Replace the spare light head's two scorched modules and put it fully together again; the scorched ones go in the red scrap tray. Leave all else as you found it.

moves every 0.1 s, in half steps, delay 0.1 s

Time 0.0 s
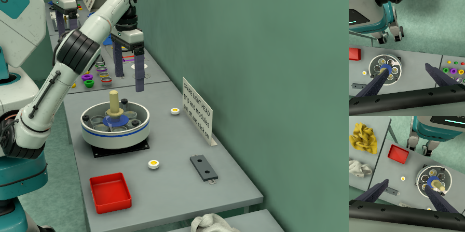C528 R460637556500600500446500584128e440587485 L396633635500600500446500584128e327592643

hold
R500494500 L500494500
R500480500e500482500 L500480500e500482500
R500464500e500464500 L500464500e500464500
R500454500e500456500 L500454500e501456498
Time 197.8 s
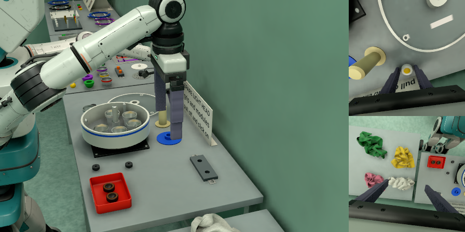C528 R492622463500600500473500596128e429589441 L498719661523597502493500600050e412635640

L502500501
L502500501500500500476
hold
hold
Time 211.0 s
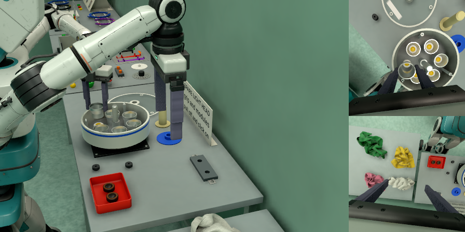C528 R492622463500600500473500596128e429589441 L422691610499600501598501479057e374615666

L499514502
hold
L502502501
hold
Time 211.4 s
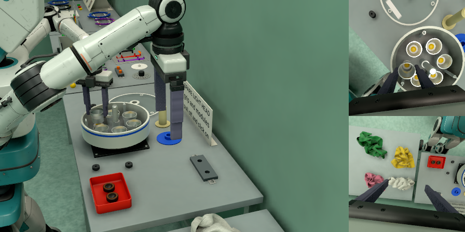C528 R492622463500600500473500596128e429589441 L422694610499600501598501479057e374616666

hold
L500500500
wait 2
L499508502498500499500
L499518502
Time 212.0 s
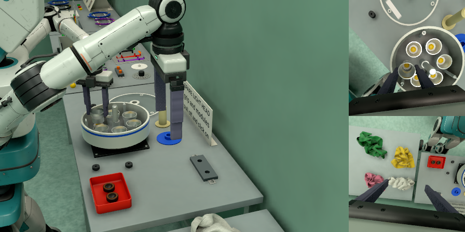C528 R492622463500600500473500596128e429589441 L422695611500600500598500479057e373617667

L499524502
L500526500
L500526500
L498522499e502500501
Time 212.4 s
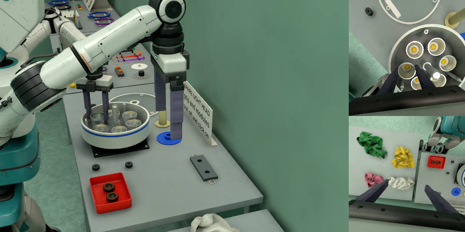C528 R492622463500600500473500596128e429589441 L422700611500600500598500479057e374619667

L498518499
L500512500
L500508500
hold
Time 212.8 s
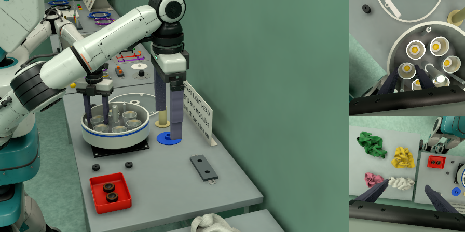C528 R492622463500600500473500596128e429589441 L422703611500600500598500479057e375619667

hold
L500500500
hold
hold
hold
L500500500500500500510
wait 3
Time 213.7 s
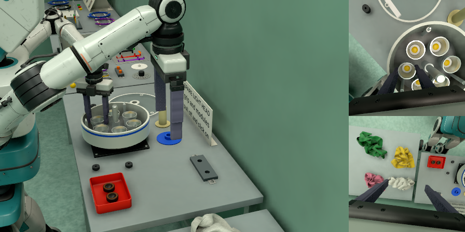C528 R492622463500600500473500596128e429589441 L422703611500600500598500479067e375619667

hold
hold
L500496500
L500488500
L502474501
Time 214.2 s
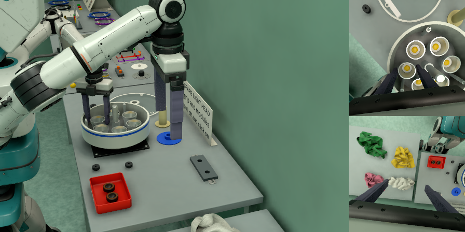C528 R492622463500600500473500596128e429589441 L422702611500600500598500479067e374619667

L500456500
L501438498
L503422500
L514418501500502500487
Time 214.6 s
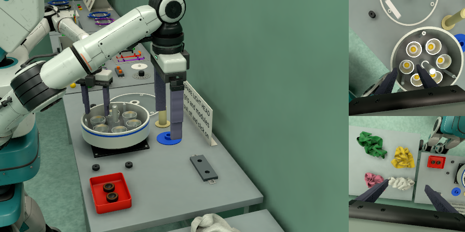C528 R492622463500600500473500596128e429589441 L422689611500600500598500479067e372614666

L538432500e517466483
L565452499500500500500
L589472498
L602490498
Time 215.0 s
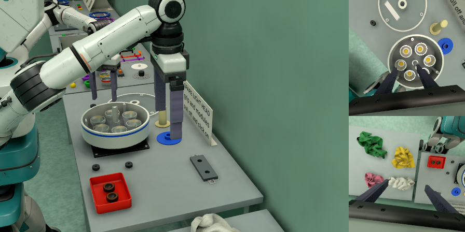C528 R492622463500600500473500596128e429589441 L435677610500600500598500479054e380608661

L607502499
L607510499
L607516499
L605524498e568512447
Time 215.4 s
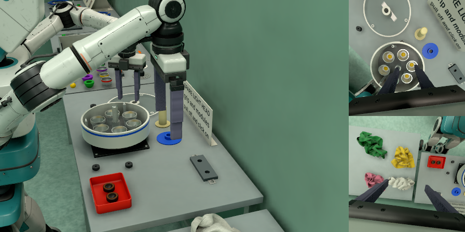C528 R492622463500600500473500596128e429589441 L459678610499600499598501479054e396610651

L604532499e567518443
L601542499
L592556500
L581570501
